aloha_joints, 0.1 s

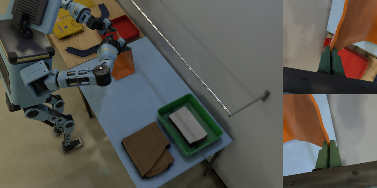R joints 112 33 -103 98 43 -64 -9, 648 -152 260, 74 -1 -67, 67 0 74, 3. L joints 113 20 -104 91 45 -66 -5, 650 62 259, 74 -2 -68, -67 2 -74, 3. Torso joints 467. Base. Camera 36 -1345 1730, 28 47 -84, 86 -52 -1
[1.978, 0.347, -1.819, 1.583, 0.793, -1.146, -0.091, 0.02, 1.963, 0.577, -1.797, 1.713, 0.752, -1.120, -0.149, 0.02, 0.467, 0.000, 0.000, 0.000]

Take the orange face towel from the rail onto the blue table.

[1.996, 0.371, -1.842, 1.690, 0.774, -1.191, -0.017, 0.00, 1.963, 0.611, -1.802, 1.817, 0.723, -1.173, -0.095, 0.00, 0.467, 0.000, 0.000, 0.000]
